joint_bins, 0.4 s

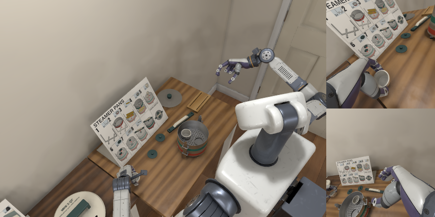R joints -21 65 38 103 110 -64 17, 459 -422 341, 7 76 -64, 100 -9 0, 64, tips 15 7 124, 24 87 125, 7 86 125, -10 40 66, -21 39 60. L joints 21 49 -46 101 52 -43 21, 498 187 39, -10 -26 -96, -93 36 0, 47, tips 15 -14 124, 23 -75 125, 6 -76 125, -10 -40 62, -21 -40 55. Torso joints 850. Base. Camera -30 459 1233, 48 -44 -76, -70 -71 -3

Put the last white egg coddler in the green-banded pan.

128 128 128 128 128 128 128 172 128 128 128 128 128 128 128 128 128 128 128 128 128 128 128 144 140 139 162 137 95 147 86 128 128 128 128 128 128 128 128 128 128 127 125 128 128 126 128 128 128 128
